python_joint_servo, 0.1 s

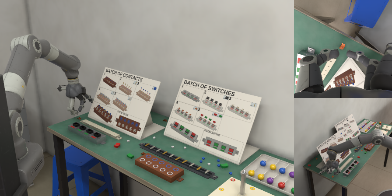R joints -6 52 -17 69 -6 68 -16, 752 -57 40, 3 -6 -100, 97 -23 4, 20, tips 0 -23 158, 30 124 157, 0 20 160, -30 125 156. Torso joints 685. Base. Camera -936 -589 760, 93 8 -35, 8 -100 -1
arm.servo_j([-0.112, 0.915, -0.302, 1.210, -0.113, 1.191, -0.272])
arm.gripper.move(0.020)
arm.move_thumb(0.000, -0.023, 0.158)
arm.move_index(0.030, 0.124, 0.157)
arm.move_middle(0.000, 0.020, 0.160)
arm.move_ring(-0.030, 0.125, 0.156)
torso.move(0.685)
base.move(0.000, 0.000, 0.000)

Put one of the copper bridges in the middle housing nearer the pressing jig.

arm.servo_j([-0.079, 0.920, -0.269, 1.228, -0.080, 1.147, -0.310])
arm.gripper.move(0.021)
arm.move_thumb(0.000, -0.024, 0.157)
arm.move_middle(0.000, 0.021, 0.160)
arm.move_ring(-0.030, 0.126, 0.156)
